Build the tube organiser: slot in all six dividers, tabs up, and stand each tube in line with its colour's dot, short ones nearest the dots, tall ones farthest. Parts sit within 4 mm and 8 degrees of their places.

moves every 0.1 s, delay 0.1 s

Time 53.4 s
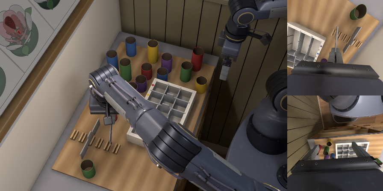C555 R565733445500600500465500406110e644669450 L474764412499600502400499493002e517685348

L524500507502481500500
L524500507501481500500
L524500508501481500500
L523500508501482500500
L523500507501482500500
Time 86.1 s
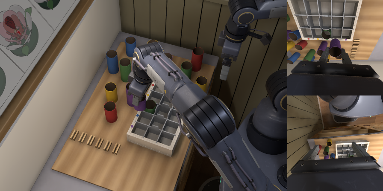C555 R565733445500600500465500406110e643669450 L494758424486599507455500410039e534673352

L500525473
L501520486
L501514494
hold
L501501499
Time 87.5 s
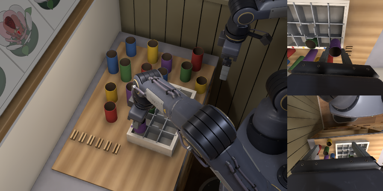C555 R565733445500600500465500406110e643669450 L493769415486599507456500410039e533673349

L500504499
L501505499
L501505499
L501505499
L501505499
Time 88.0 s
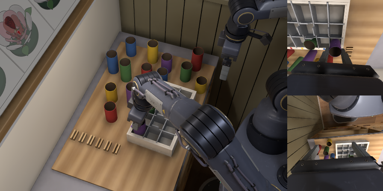C555 R565733445500600500465500406110e643669450 L493771415486599507456500410039e532673350

L501505499
L501505499
L500506499
L500505500
L501505500
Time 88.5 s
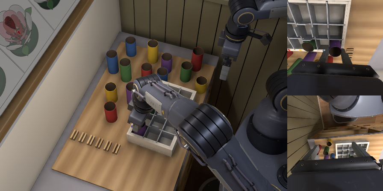C555 R565733445500600500465500406110e643669450 L493774415486599507456500410039e531674352

L501505499
L501505499
L500505499
L500505499
L501505499
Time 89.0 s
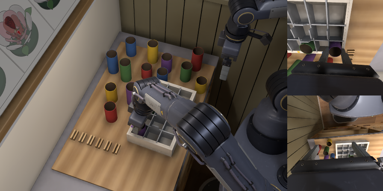C555 R565733445500600500465500406110e643669450 L493778415486599507456500410039e530675353

L501505499
L501504499500500500511
hold
L501499499
hold
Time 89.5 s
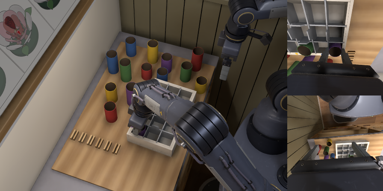C555 R565733446500600500465500406110e643669450 L493779415486599507456500410047e530676353

hold
hold
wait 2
L501489501500501500500
L502479504500502500503
L505481513500506500500
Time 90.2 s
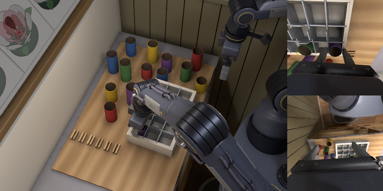C555 R565733445500600500465500406110e643669450 L494775416486599507454500411050e531675352

L509490523500510500500
L512498533500514500500
L515500539500517500500
L516501542500518500500
L516501543501518500500
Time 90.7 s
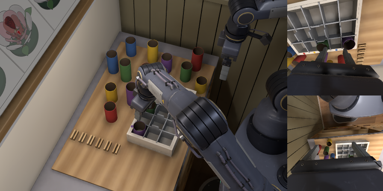C555 R565733446500600500465500406110e643669450 L500773434489599510433500426053e530679362

L516502542501518500500
L516502541501518500500
L515502542501518500500
L516501543501519501500
L516501542500518501500
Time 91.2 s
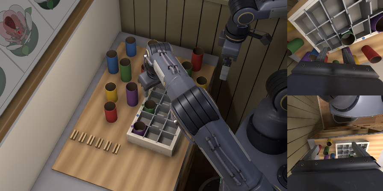C555 R565733446500600500465500406110e644669450 L508774457493599514412500453053e529690377

L515501540500518500500
L514502537501516500500
L512501531501513500500
L509500521501509500500
L505500512501506500500
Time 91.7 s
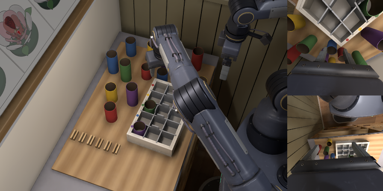C555 R565733446500600500465500406110e643669450 L515775475497599515402500478053e532702391

hold
L501499500
hold
hold
L500508499
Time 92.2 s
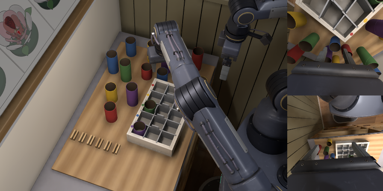C555 R565733446500600500465500406110e643669450 L515776477497599516402500481053e533703392

L500516499
L501517499
L501512499
hold
L500501498
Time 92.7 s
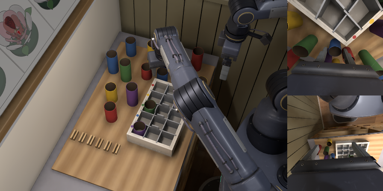C555 R565733446500600500465500406110e643669450 L515782477497599516402500481053e532706393

hold
L500499499500500500483
hold
L501499499
hold
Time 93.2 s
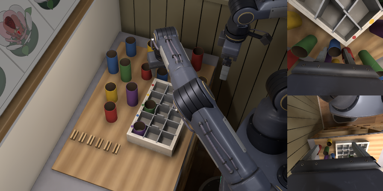C555 R565733446500600500465500406110e643669450 L515782477497599516402500481042e532706393

hold
hold
L501499499500500500493
L501499499500500500504
hold
L500499499500500500504
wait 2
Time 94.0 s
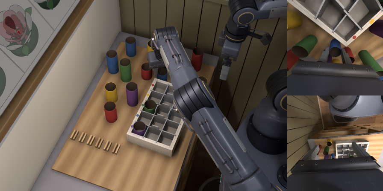C555 R565733446500600500465500406110e643669450 L515782477497599515402500481039e532706393

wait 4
L501486498
L501472498
L499459494
L497456487
L492462473
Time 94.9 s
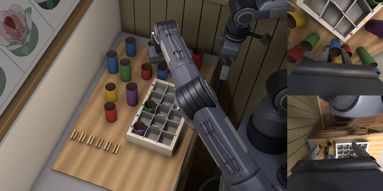C555 R565733446500600500465500406110e643669450 L515770475497599516402500480039e533699389

L487472459e486470462
L484483450
L484491448
L484494446
L484495446
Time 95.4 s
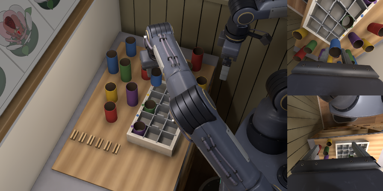C555 R565733446500600500465500406110e643669450 L506759450497599516402500481039e527684366

L483498446
L484503448
L488514460
L492523474
L496522487
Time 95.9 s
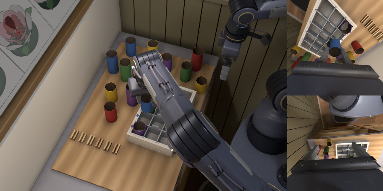C555 R565733445500600500465500406110e644669450 L499763428497599516402501481039e524678348

L499515495
L501507498
hold
hold
hold
hold
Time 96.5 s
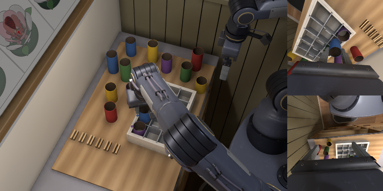C555 R565733445500600500465500406110e644669450 L498768426497599516402500481039e523679348

hold
L501499500
L502499500
L502501499
L502503499
L501504499
L501505499
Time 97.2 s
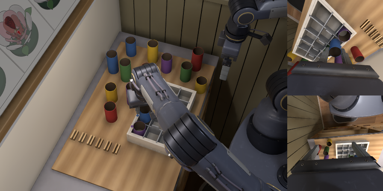C555 R565733445500600500465500406110e643669450 L499770426497599515402500481039e523679349

L500505499
L500505499
L501505499
L501505499
L501505499
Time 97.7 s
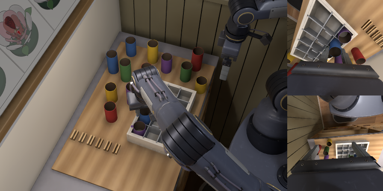C555 R565733445500600500465500406110e643669450 L499773426497599515402500481039e522680350

L501505499
L501505499
L500505499
L500505499
L501505500
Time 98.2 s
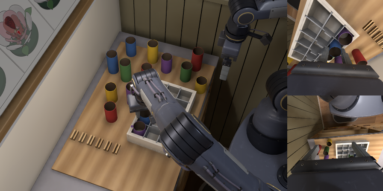C555 R565733445500600500465500406110e643669450 L499776426497599515402501481039e522681351

L501505500
L501505499
L501505499
L501505499
L500504499501500500510
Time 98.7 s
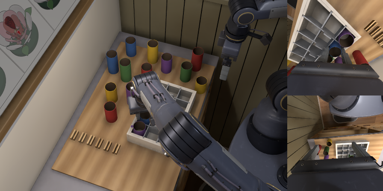C555 R565733445500600500465500406110e644669450 L499779426497599516402500481039e521682352

hold
L501500499500500500500
hold
hold
hold
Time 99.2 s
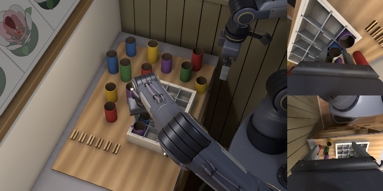C555 R565733445500600500465500406110e644669450 L499779426497599516402501481049e521682352

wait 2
L501489500
L502480503501500500504
L506481514502500501500
L510489527503500501500
L514494541504500501500
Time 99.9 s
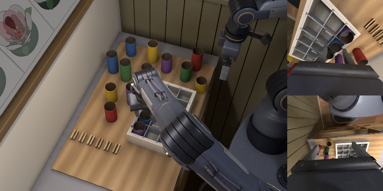C555 R565733445500600500465500406110e644669450 L501773432497598518402500481053e523681354

L516496549505500501500
L518496554506500501500e504514533
L519495555506500501500e505515534
L518495553506500502500
L519495554507500502500
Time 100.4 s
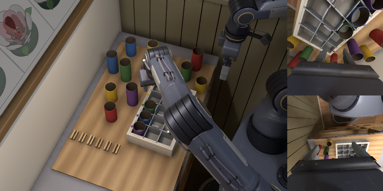C555 R565733446500600500465500406110e643668450 L509771458495596526402501480053e526688372

L518495552507500501500
L518495553506500501500
L515495546505500501500
L513496539505500501500
L510499527504500501500
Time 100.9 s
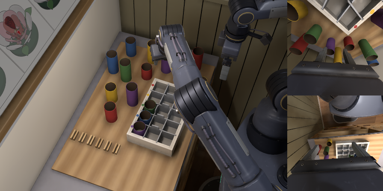C555 R565733446500600500465500406110e643668450 L518769485494593536402501481053e534699389

L506502514503500501500
L502502505
hold
hold
hold
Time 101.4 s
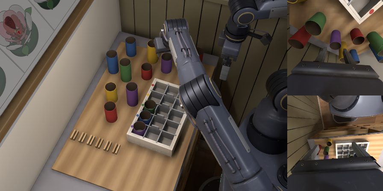C555 R565733446500600500465500406110e643668450 L520770491493592539402500481053e535701392

L500508498
L500516498
L500516499
L500511499
hold
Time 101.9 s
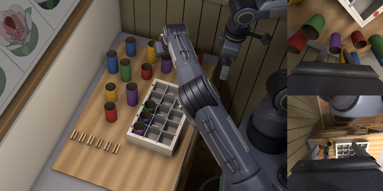C555 R565733446500600500465500406110e643668450 L520777491493592539402500481053e534703393

L501501498
hold
L500499499500500500482
L500499499
hold
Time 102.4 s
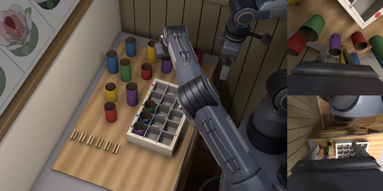C555 R565733446500600500465500406110e643668450 L520777491493592539402500481053e534703393

hold
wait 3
L501499499500500500494
hold
hold
L500489496
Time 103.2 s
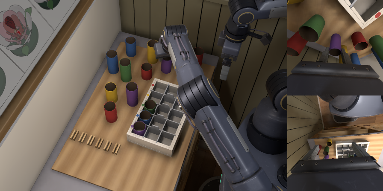C555 R565733446500600500465500406110e643668450 L520777491493592538402500481039e534703393

L499478491
L497469479
L495468467
L493472458
L492477453e489471457
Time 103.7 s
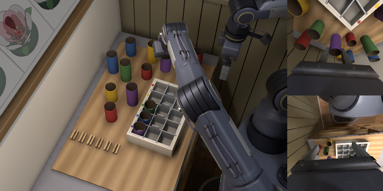C555 R565733446500600500465500406110e643668450 L518763478493592539402500481039e532690380

L491482449
L492486449
L492488449
L492488449
L491488448
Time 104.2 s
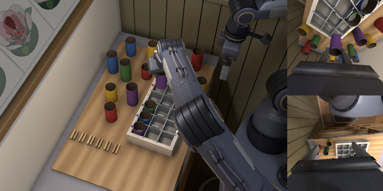C555 R565733446500600500465500406110e643669450 L512755449493592539402500481039e529677355

L491489447
L491490447
L491492448
L491497448
L491502448
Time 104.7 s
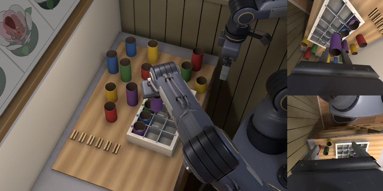C555 R565733446500600500465500406110e643669450 L507751424493592539402500481039e534670331

L494511459
L496518471
L498518484
L499512494
L500506498
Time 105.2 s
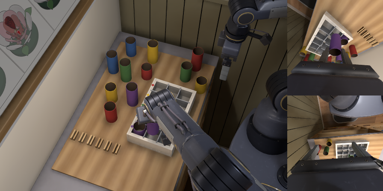C555 R565733445500600500465500406110e643669450 L505759410493592539402501481039e535669323

hold
L501500500
hold
hold
L501499499
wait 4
L501500499501500500500
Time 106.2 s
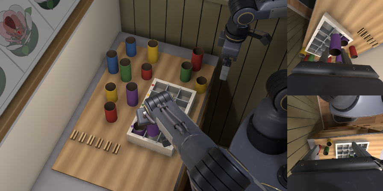C555 R565733445500600500465500406110e643669450 L505759410493592539402501481039e535669323

L501502499
L501503499
L501504499
L501505500
L501505500
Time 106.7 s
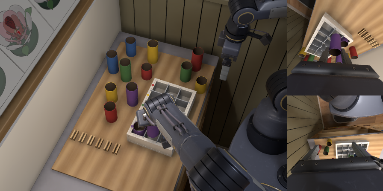C555 R565733445500600500465500406110e643669450 L505761410493592539402501481039e534670323

L501505499
L501505499
L501505499
L501505500
L501505499
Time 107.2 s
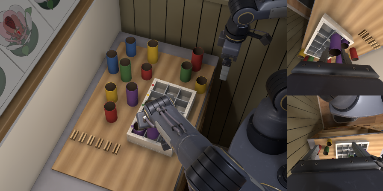C555 R565733445500600500465500406110e643669450 L505765410493592539402501481039e533670324

L501505499
L501505499
L501505500
L501505500
L501505499
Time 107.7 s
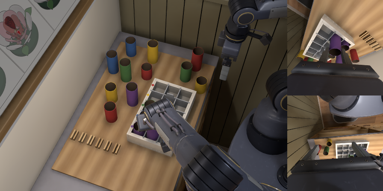C555 R565733445500600500465500406110e643669450 L505768410493592539402501481039e532671326

L501505499
L500505499
L501505499
L501505499
L501505500
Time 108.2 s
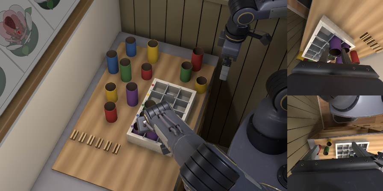C555 R565733445500600500465500406110e643669450 L505771410493592539402501481039e531672327

L501505500
L501505499
L501504499
L501504499500500500511
hold
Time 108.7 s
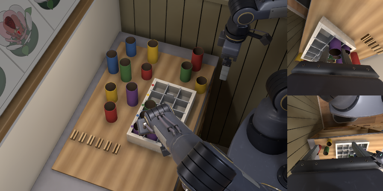C555 R565733445500600500465500406110e643669450 L505774410493592539402501481039e529673328

L500501499
hold
hold
L501499500
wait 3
L501487500
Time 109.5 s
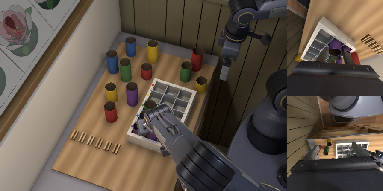C555 R565733445500600500465500406110e643669450 L505774410493592539402501481050e529673328

L501474502500500500503
L500470512
L499473525
L498484540
L498496549
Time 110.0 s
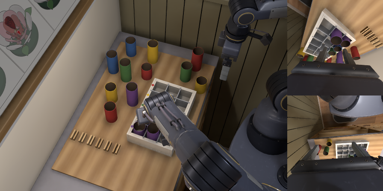C555 R565733445500600500465500406110e643669450 L504762421493592539402501481053e530672332

L497503553
L497505553
L497506553
L497507554e491523546
L497507553500500501500e493525545
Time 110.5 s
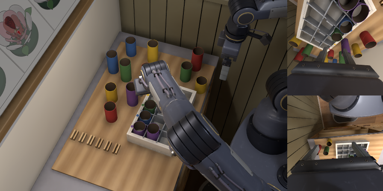C555 R565733446500600500465500406110e643669450 L503765450494592539402501481053e524681356

L497506552
L497506552
L497509550
L497513544
L498516535
